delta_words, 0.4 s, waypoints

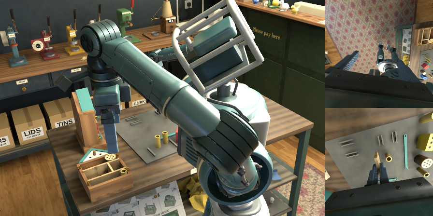R -60 783 1593, 0 100 1, 86 0 51, 7. L -126 399 641, 0 100 0, -9 0 100, 110. Base. Camera 935, -2 48 88, 100 5 0

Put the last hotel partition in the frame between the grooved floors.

R left 63 down 1 near 135 tipnear 1 cw 1 close 7 L right 0 tipaway 0 B500500500
